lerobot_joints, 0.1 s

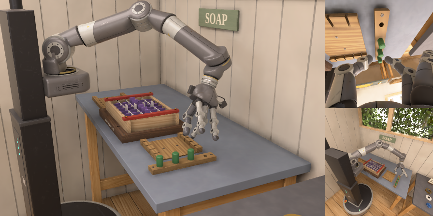R joints 31 66 -46 67 -10 82 15, 322 -594 114, -51 -10 -85, -17 -96 21, 32, tips 0 -29 175, 30 119 162, 0 26 178, -30 124 158. Torso joints 799. Base. Camera -375 -1496 575, 51 80 -31, 84 -54 -2
{"j1.pos": 31.0, "j2.pos": 66.4, "j3.pos": -46.1, "j4.pos": 66.8, "j5.pos": -10.3, "j6.pos": 81.8, "j7.pos": 15.2, "grip.pos": 21, "thumb_x.pos": 0.0, "thumb_y.pos": -29.1, "thumb_z.pos": 175.3, "index_x.pos": 30.3, "index_y.pos": 119.4, "index_z.pos": 161.7, "middle_x.pos": 0.0, "middle_y.pos": 26.4, "middle_z.pos": 177.6, "ring_x.pos": -30.3, "ring_y.pos": 124.0, "ring_z.pos": 157.7, "t1.pos": 799.2, "forward.pos": 0.0, "left.pos": 0.0, "turn_left.pos": 0.0}

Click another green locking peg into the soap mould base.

{"j1.pos": 34.1, "j2.pos": 70.9, "j3.pos": -44.7, "j4.pos": 63.3, "j5.pos": -8.2, "j6.pos": 78.5, "j7.pos": 16.7, "grip.pos": 21, "thumb_x.pos": 0.0, "thumb_y.pos": -29.0, "thumb_z.pos": 175.4, "index_x.pos": 30.3, "index_y.pos": 123.5, "index_z.pos": 157.7, "middle_x.pos": 0.0, "middle_y.pos": 27.0, "middle_z.pos": 177.9, "ring_x.pos": -30.3, "ring_y.pos": 124.7, "ring_z.pos": 157.3, "t1.pos": 799.3, "forward.pos": 0.0, "left.pos": 0.0, "turn_left.pos": 0.0}
